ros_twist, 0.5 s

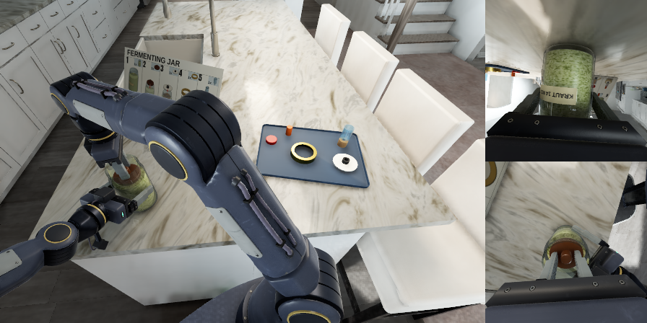R 535 0 153, 0 0 -100, -96 28 0, 32. L 535 2 81, 58 -74 -34, 79 62 0, 94. Base. Head -34 48. Camera 39 -43 618, 55 -37 -75, -56 -83 0

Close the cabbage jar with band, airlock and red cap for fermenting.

right_twist: {linear: {x: -0.048, y: -0.123, z: 0.075}, angular: {x: 0.00, y: 0.00, z: 0.00}}
right_gripper: {position: 0.048}
left_twist: {linear: {x: 0.000, y: 0.000, z: 0.000}, angular: {x: 0.00, y: 0.00, z: 0.00}}
left_gripper: {position: 0.085}
cmd_vel: {linear: {x: 0.000, y: 0.000}, angular: {z: 0.000}}
head: {pan: 0.00, tilt: 0.00}
